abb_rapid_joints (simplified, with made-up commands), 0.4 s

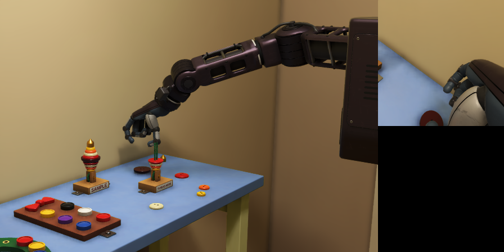R joints 92 30 -111 69 77 -37 53, 663 -122 75, 0 19 -98, 100 2 0, 27, tips 13 12 92, 13 67 92, 5 37 62, -9 34 56, -18 33 50. Torso joints 529. Camera -170 938 424, 54 -82 -22, -83 -55 2
MoveAbsJ [91.7,30.4,-111.4,69.1,76.6,-37.3,52.9], v10, fine, tool0;
g_MoveTo 27.5;
Set_thumb [13.4,11.9,92.4];
Set_index [13.1,66.8,92.3];
Set_middle [5.1,37.1,62.2];
Set_ring [-8.8,33.6,55.7];
Set_little [-17.5,33.0,50.1];
Set_torso [528.7];

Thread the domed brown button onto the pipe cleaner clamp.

MoveAbsJ [87.5,27.3,-113.0,66.1,62.2,-41.1,77.3], v150, fine, tool0;
g_MoveTo 32.8;
Set_thumb [12.6,8.0,92.0];
Set_index [12.9,70.7,91.8];
Set_middle [5.1,37.1,62.3];
Set_ring [-8.9,33.7,55.7];
Set_little [-17.0,33.0,50.1];
